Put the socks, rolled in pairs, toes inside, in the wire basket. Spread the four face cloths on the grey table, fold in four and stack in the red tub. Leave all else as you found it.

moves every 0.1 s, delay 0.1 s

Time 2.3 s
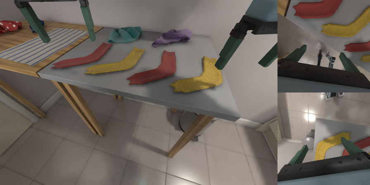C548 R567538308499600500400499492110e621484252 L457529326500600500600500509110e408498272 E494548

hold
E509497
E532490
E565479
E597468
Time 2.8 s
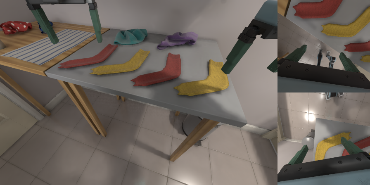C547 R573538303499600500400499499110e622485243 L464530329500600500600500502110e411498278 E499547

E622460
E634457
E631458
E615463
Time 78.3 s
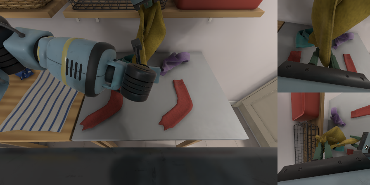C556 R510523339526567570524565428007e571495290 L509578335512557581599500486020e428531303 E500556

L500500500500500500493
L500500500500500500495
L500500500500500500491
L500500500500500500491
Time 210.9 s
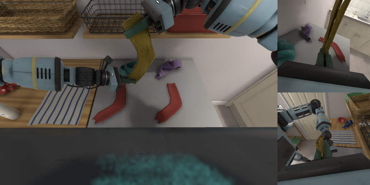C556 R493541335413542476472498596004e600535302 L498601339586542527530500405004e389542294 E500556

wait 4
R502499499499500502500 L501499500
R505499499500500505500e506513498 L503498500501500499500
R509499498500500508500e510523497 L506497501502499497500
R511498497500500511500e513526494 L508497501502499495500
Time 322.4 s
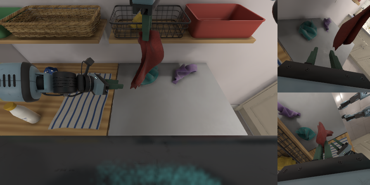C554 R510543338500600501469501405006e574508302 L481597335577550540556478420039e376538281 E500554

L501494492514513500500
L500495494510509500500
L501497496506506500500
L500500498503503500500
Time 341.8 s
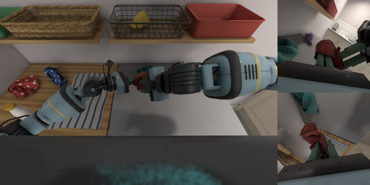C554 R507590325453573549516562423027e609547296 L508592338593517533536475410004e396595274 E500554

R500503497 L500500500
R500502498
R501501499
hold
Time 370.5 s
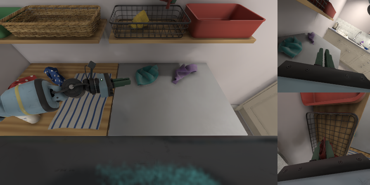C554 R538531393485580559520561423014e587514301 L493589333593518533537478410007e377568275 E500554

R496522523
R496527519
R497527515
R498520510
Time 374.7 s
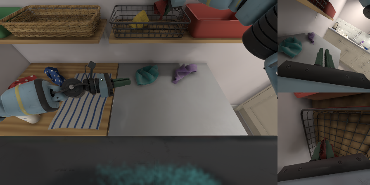C554 R536546406485579559520561423014e575523306 L493589333593518533537478410007e377568275 E500554

R500506500
R500506500
R500506500e503500499
R500506501
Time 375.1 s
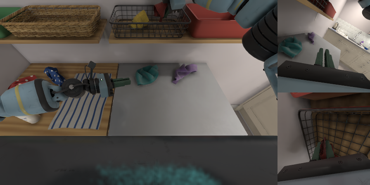C554 R536548406485579559520561423014e576524307 L493589333593518533537478410007e377568275 E500554

R499505501501500501500
R499507500
R500505500
R500505500
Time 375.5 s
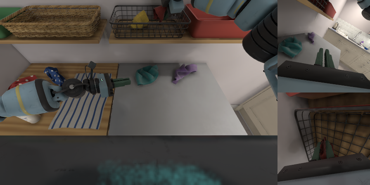C554 R536551407485579560519562424013e578525307 L493589333593518533537478410007e377568275 E500554

R500505501
R500505501
R500506500
R501506500
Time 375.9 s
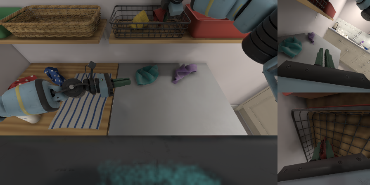C554 R536553407485579560519562424013e578526307 L493589333593518533537478410007e377568275 E500554

R501505501
R500505501
R499504500
R499502500
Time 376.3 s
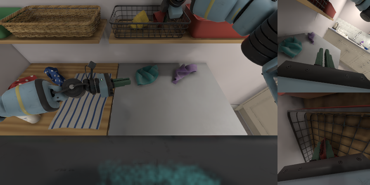C554 R536556407485579560519562424013e578528307 L493589333593518533537478410007e377568275 E500554

R500501500
hold
hold
hold
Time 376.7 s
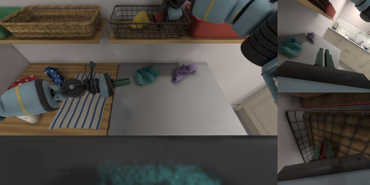C554 R536557407485579560519562424013e579528307 L493589333593518533537478410007e377568275 E500554

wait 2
R500499501500500500510
R500499501500500500512
R499498502
R499498502500500500506
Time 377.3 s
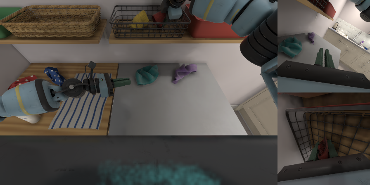C554 R536556407485579560519562424026e578528307 L493589333593518533537478410007e377568275 E500554

R499497503
R499497503500500500506
R499497503
R499498503500499500506
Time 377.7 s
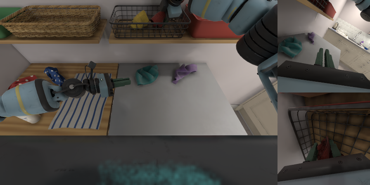C554 R535555409485579560519562424038e576528307 L493589333593518533537478410007e377568275 E500554

R499498503
R499498503500500500506
R499498503
hold
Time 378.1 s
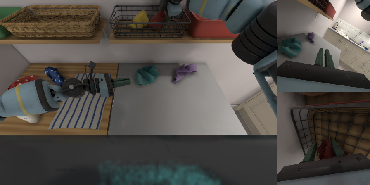C554 R535554410484579560520562424050e573527308 L493589333593518533537478410007e377568275 E500554

hold
hold
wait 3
R502499500
R503499500
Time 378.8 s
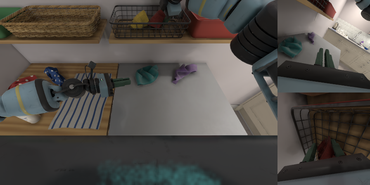C554 R535554410484579560520562424050e572527308 L493589333593518533537478410007e377568275 E500554

R505500500
R507500500
R509500500
R510500500
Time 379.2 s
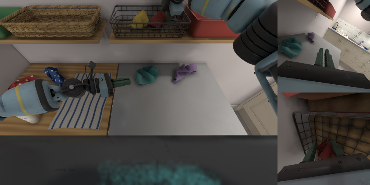C554 R538554410484579560520562424050e573527308 L493589333593518533537478410007e377568275 E500554

R509500500
R508500500
R505500500
R503500500
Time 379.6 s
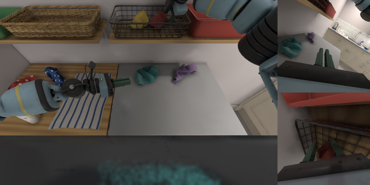C554 R541554410484579560520562424050e577527307 L493589333593518533537478410007e377568275 E500554

hold
R501499500
hold
hold
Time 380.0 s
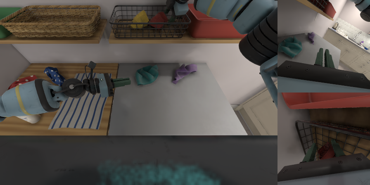C554 R542554410484579560520562424050e577527307 L493589333593518533537478410007e377568275 E500554

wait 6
E500499
E500484
E500456
E500426
E500408
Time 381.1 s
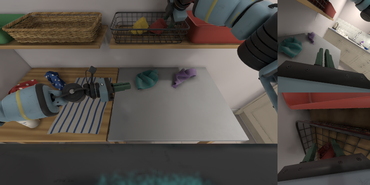C550 R542555409484579560520562424050e577529306 L493591332593518533537478410007e377570274 E500550

E500411
E500435
hold
hold
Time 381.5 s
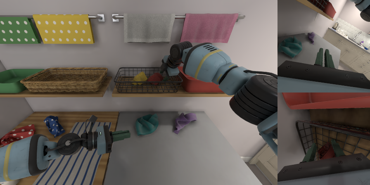C529 R542562405484579560520562424050e577536302 L493598328593518533537478410007e377577270 E500529

hold
hold
hold
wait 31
R501495497 L499498501502500500505
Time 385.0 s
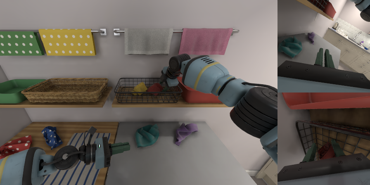C526 R542564405484579560520562424050e577537302 L493599327593518533537478410007e377578270 E500526

R502489493 L499495502503500501504
R504482489 L499492503504499502500
R505478486e516486494 L498488504507498503500
R506477487 L497484505509498505500
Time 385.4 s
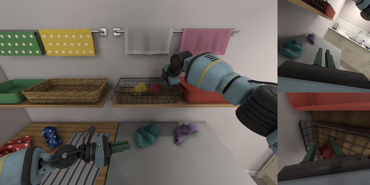C526 R543559402485579560520562424050e581535301 L493597328592517535537482409011e376576271 E500526

R506479489 L496480507511498506500
R505482493501500500500 L495478509512497506500
R504486497502499501500 L495476509513496506504
R504487498505498502500 L495474510514496507500
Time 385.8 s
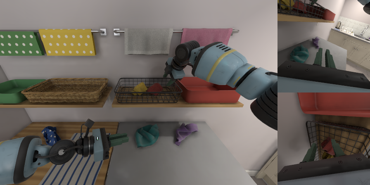C526 R545550397485578560520562424050e586530298 L491589331589518541542500409011e376559275 E500526

R504487499507497502497 L494473511515496508503
R505487499509496502500 L494471512516496508500
R504487499511496502500 L494471512516496508500
R504489500512496503500 L495472512516496507500
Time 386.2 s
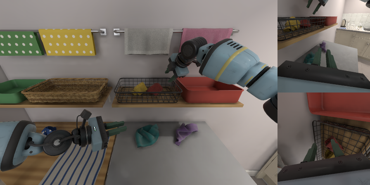C526 R547544397480571567521570432047e593530296 L488577336585517551546526415016e377540276 E500526

R503489501513495504500 L495472512516496507503e507468497
R503489501513495504500e522506491 L494473512516496508500e506473496
R503488500514495504500 L495473512515496507500e502482495
R503488499514494503500 L494476512514496506500e501489496
